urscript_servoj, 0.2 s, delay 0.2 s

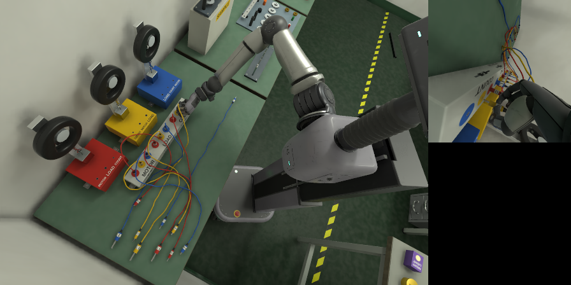R joints 116 65 14 105 -93 29 -66, 512 -260 79, 83 -11 -54, 15 99 5, 0, tips 14 29 90, 16 47 92, 6 38 54, -9 36 48. Torso joints 813. Base. Camera 474 205 891, -15 -36 -92, -99 -2 17
servoj([2.0222, 1.1345, 0.2468, 1.8294, -1.6213, 0.5037, -1.1529])
rq_move(254)
set_thumb([0.014, 0.029, 0.090])
set_index([0.016, 0.047, 0.092])
set_middle([0.006, 0.038, 0.054])
set_ring([-0.009, 0.036, 0.048])
set_torso([0.813])
set_base([0.000, 0.000, 0.0000])

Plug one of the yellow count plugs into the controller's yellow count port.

servoj([2.0439, 1.1236, 0.2406, 1.8381, -1.6049, 0.4601, -1.1523])
rq_move(255)
set_thumb([0.015, 0.034, 0.088])
set_index([0.016, 0.042, 0.090])
